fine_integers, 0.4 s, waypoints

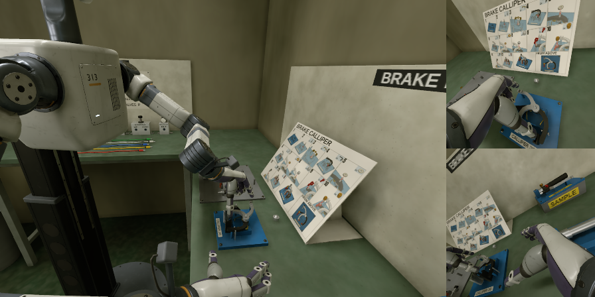R 538 -264 84, 18 91 -36, 98 -20 0, 96, tips 15 -12 123, 21 106 124, 4 106 125, -13 107 122, -28 104 102. L 548 -60 84, 28 -16 -95, -58 -81 -4, 71, tips 15 12 123, 15 -105 124, 6 -44 74, -10 -40 66, -21 -39 60. Base. Camera 520 -575 474, -6 93 -37, 100 8 2
53784,-26420,8399,-16481,-13534,-11270,9600,1495,-1205,12306,2110,10567,12423,396,10635,12532,-1254,10671,12162,-2814,10438,10222,54766,-5961,8386,28907,-9398,4929,7115,1467,1155,12319,1526,-10543,12379,640,-4377,7447,-980,-4037,6570,-2102,-3881,5990,0,0,0

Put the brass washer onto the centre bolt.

53704,-26425,8315,-16552,-13403,-11410,9600,1492,-1200,12307,2113,10562,12425,393,10631,12533,-1256,10666,12164,-2815,10434,10224,53467,-2048,9386,28407,-10999,4498,4682,1520,-563,12154,1529,-8710,12040,638,-4376,7456,-985,-4048,6534,-2071,-3874,5980,-4,-4,-1
